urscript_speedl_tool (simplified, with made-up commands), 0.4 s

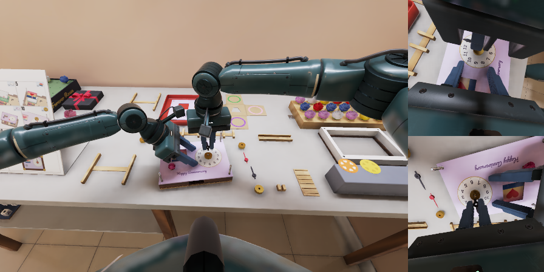R 12 385 361, 0 100 0, -99 0 -13, 11. L -36 414 346, 65 76 8, 12 0 -99, 50. Base. Head 0 44. Camera 458, 0 69 72, 100 0 0

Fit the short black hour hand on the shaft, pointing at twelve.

right: speedl(in_tool([0.015, -0.002, 0.034, 0.00, 0.00, 0.00]), a=5)
right: rq_move(254)
left: speedl(in_tool([0.000, 0.000, 0.000, 0.00, 0.00, 0.00]), a=5)
left: rq_move(139)
set_base([0.000, 0.000, 0.000])
set_head([0.00, 0.00])
